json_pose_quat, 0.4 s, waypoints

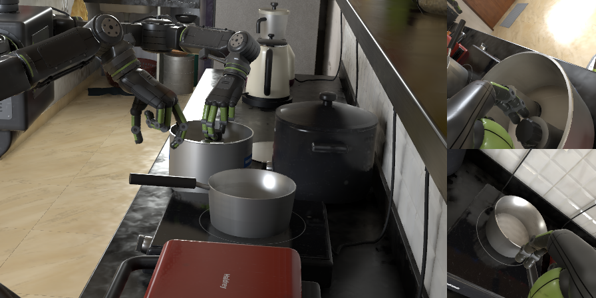R 398 -325 218, 0 0 -100, 98 -18 0, 56, tips 15 11 124, 24 83 126, 7 82 126, -10 40 66, -22 39 60. L 512 61 126, 1 0 -100, 45 89 1, 39, tips 15 -20 124, 24 -74 125, 6 -74 125, -10 -41 58, -22 -41 52. Base. Camera 514 -1697 635, 1 95 -30, 100 0 4
{"right": {"position": [0.398, -0.325, 0.218], "rotation": [0.000, 0.769, 0.639, 0.002], "gripper": 0.056, "thumb": [0.015, 0.011, 0.124], "index": [0.024, 0.083, 0.126], "middle": [0.007, 0.082, 0.126], "ring": [-0.010, 0.040, 0.066], "little": [-0.022, 0.039, 0.060]}, "left": {"position": [0.512, 0.061, 0.126], "rotation": [0.003, 0.231, 0.973, 0.002], "gripper": 0.039, "thumb": [0.015, -0.020, 0.124], "index": [0.024, -0.074, 0.125], "middle": [0.006, -0.074, 0.125], "ring": [-0.010, -0.041, 0.058], "little": [-0.022, -0.041, 0.052]}, "base": [0.000, 0.000, 0.000]}

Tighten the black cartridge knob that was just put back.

{"right": {"gripper": 0.057, "thumb": [0.015, 0.010, 0.124], "ring": [-0.010, 0.040, 0.065], "little": [-0.021, 0.039, 0.059]}, "left": {"position": [0.511, 0.061, 0.126], "rotation": [0.002, -0.157, 0.988, 0.000], "gripper": 0.041, "thumb": [0.015, -0.019, 0.124], "index": [0.024, -0.075, 0.125], "middle": [0.006, -0.075, 0.125], "ring": [-0.010, -0.041, 0.063], "little": [-0.021, -0.038, 0.058]}}
